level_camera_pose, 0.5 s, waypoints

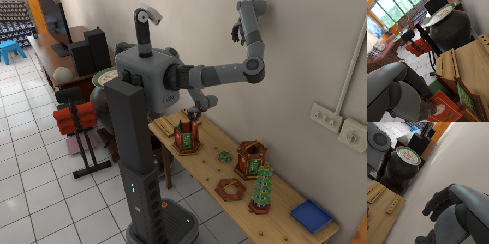R 271 595 1515, 1 100 0, -44 0 90, 38, tips 17 20 123, 26 74 125, 6 74 124, -13 40 67. L 22 1100 1515, -7 100 4, 82 8 -57, 0, tips 17 -39 123, 24 -55 124, 6 -53 124, -14 -43 56. Base. Camera 1345, -3 59 80, 100 4 0
R568649629501600500456500590038t500500500i500500500m500500500r500500500 L506775629493600504582508443000t500500500i500500500m500500500r500500500 B500500500

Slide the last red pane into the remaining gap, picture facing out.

Rm500499500 L506793629493600504582508443000t502484495i499507497m500508496
